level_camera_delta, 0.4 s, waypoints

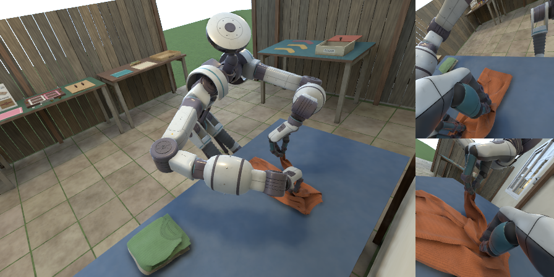R 262 788 690, 19 96 19, 73 -26 63, 0, tips 21 48 154, 28 66 156, 5 60 154. L 253 707 852, 12 99 -2, 99 -12 10, 0, tips 21 -47 154, 32 -61 155, 6 -61 153. Base. Camera 828, -8 56 83, 99 15 0

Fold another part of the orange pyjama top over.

R500500500t504532487i500476490m501491496 L454521503499513493501t504468487i496520492m501507496 B500500500
